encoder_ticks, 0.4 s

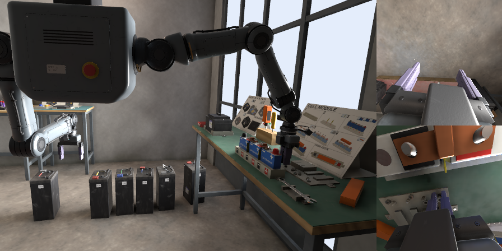R joints 1 108 -70 76 -24 30 -15, 140 -786 854, -1 0 -100, 99 15 -1, 12. L joints 4 1 0 97 5 -100 -5, 454 259 751, 0 0 -100, 0 -100 0, 94. Torso joints 419. Base. Camera -770 -295 1175, 98 -7 -19, -6 -100 3
2063,3274,1254,2917,1770,2393,1877,12,2091,2057,2051,3147,2100,906,1994,94,419,0,0,2048

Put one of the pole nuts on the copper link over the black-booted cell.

2062,3390,1306,3030,1734,2404,1919,0,2091,2058,2051,3145,2099,908,1994,94,420,0,0,2048
